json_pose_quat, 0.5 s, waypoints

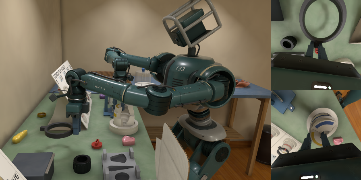R 377 -37 106, 0 0 -100, -74 68 0, 30. L 591 122 88, 1 -1 -100, -38 -92 0, 15. Base. Camera 670 922 482, -35 -90 -27, -94 35 5
{"right": {"position": [0.377, -0.037, 0.106], "rotation": [0.001, -0.403, 0.915, 0.002], "gripper": 0.030}, "left": {"position": [0.591, 0.122, 0.088], "rotation": [0.002, 0.981, -0.196, 0.006], "gripper": 0.015}, "base": [0.000, 0.000, 0.000]}

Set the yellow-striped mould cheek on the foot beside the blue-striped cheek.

{"right": {"position": [0.377, -0.037, 0.103], "rotation": [0.000, -0.405, 0.914, 0.002], "gripper": 0.041}, "left": {"position": [0.592, 0.122, 0.088], "rotation": [0.004, 0.982, -0.191, 0.003], "gripper": 0.000}}
